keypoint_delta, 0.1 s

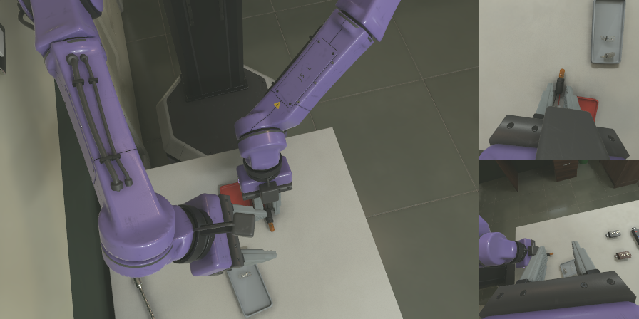R 16 603 129, 66 74 14, 20 0 -98, 50. L 38 824 234, 8 94 -33, -97 1 -22, 24. Camera 845, -2 92 38, 100 2 0

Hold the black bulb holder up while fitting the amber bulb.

R500500500499500505501500496 L497475510
